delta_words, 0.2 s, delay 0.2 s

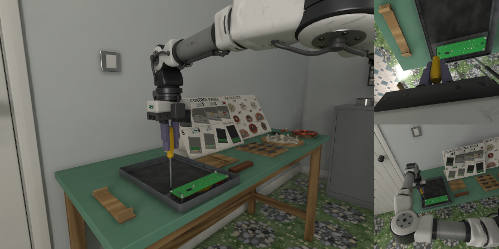R -47 143 544, 0 100 1, 73 -1 68, 19. Base. Camera 299, 0 16 99, 100 2 0

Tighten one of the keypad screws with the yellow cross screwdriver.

R left 5 down 3 near 2 cw 53 close 9 B500500500
